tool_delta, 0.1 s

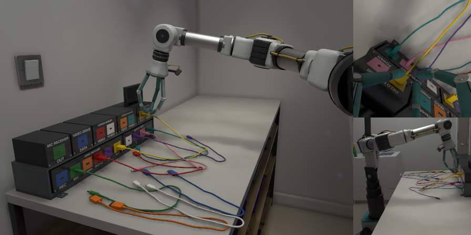R -110 252 1083, -24 96 11, -22 6 -97, 20, tips 0 -21 198, 13 8 198, -5 12 197. Base. Camera 393, 0 25 97, 100 1 0

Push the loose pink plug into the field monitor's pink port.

R522540487497499490502t500503501i502501501m491498502 B500500500
